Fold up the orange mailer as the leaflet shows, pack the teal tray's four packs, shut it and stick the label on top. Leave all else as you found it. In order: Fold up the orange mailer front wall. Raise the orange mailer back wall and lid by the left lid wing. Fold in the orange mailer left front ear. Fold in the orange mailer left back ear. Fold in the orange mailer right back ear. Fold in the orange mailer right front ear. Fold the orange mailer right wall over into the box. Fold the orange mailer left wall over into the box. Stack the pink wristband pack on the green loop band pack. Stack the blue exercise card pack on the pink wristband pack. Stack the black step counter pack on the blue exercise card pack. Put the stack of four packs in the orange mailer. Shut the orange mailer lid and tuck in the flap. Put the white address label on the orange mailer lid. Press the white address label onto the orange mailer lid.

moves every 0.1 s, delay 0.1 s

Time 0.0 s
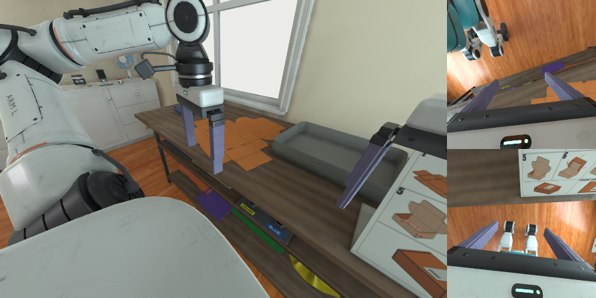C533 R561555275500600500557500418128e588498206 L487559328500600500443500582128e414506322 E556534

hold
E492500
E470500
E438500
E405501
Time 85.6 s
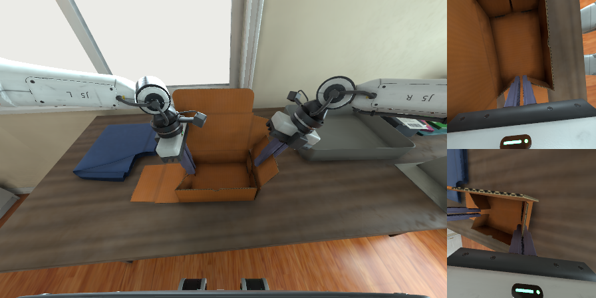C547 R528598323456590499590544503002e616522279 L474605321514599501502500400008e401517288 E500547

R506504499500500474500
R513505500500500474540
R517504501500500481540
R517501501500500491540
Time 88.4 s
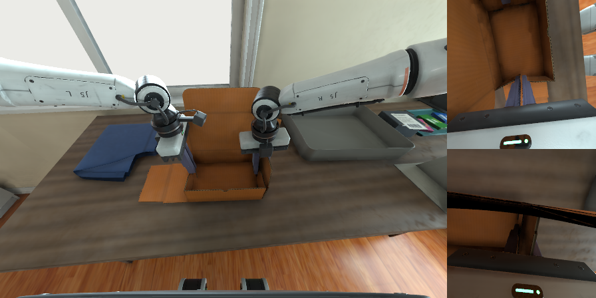C547 R533612326511599502599489504014e586512295 L475604322515599501502501400006e401517288 E500547

R508508499498502504493
R508508499498501505495
R508508499498501504500
R508508499498502502500 L498505499499500501529
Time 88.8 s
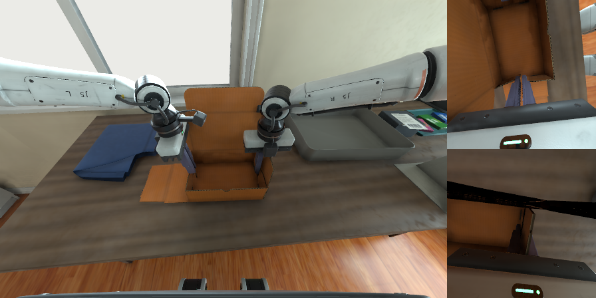C547 R533612326502600502600498505006e592514293 L475604322515599501502501400006e401517288 E500547

L500494499
L504480499500500501540
L515471498505506500540
L525471494512514499511e507479496
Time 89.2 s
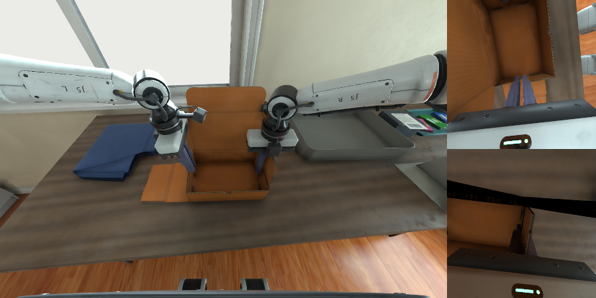C547 R534611326499600502600501504005e595514292 L475600321514599501502501400008e401515287 E500547

L540481487523526499500
L554491482532536498482
L561498482533536494500e523487506
L561501485530532491500e524497511
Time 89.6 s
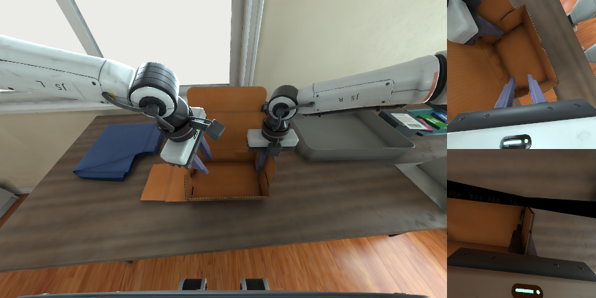C547 R534612327499600502600501504005e595515292 L492592316521594527467532411023e407507287 E500547

L562503489526528487500
L566506494522523483500
L561507497517518482500
L537504499510510488500e509537512
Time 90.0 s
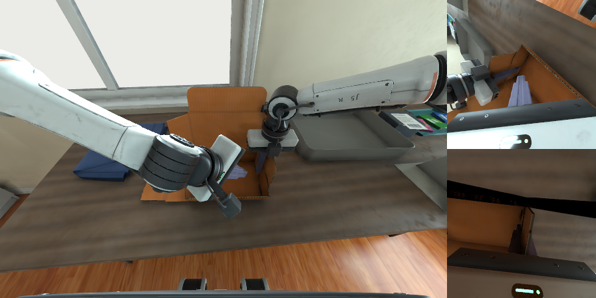C547 R534612327499600502600501504005e595515292 L519593311551572546446569451000e417514294 E500547

Re498500501
hold
L499502502
L504502502
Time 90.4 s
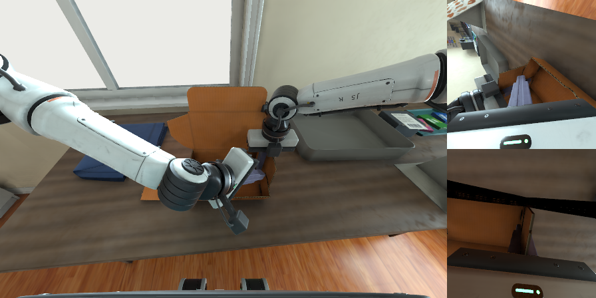C547 R534612326499600502600501504005e595514292 L528593310562562547450578463000e419522297 E500547

L518503502500500499500
L528504502
L521503501
L511503500500501500500
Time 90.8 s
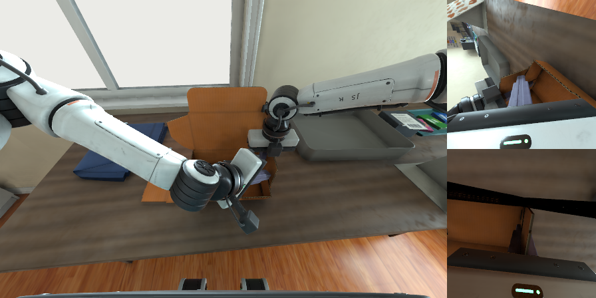C547 R535612327499600502600501505006e595514291 L534594311563562548451579463000e425525299 E500547

hold
hold
L506508500
L506514499e507508502
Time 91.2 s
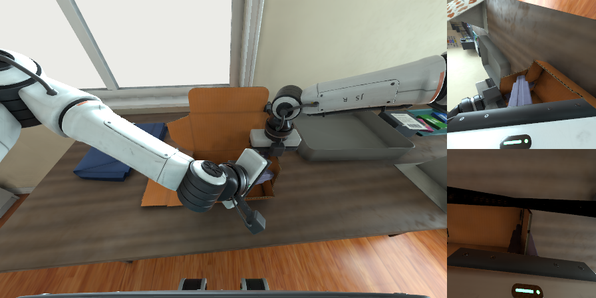C547 R535612327498600502600502505006e596514291 L535594311562561548451579463000e427525300 E500547

L505520499
L504525498
L503528497
L503527497
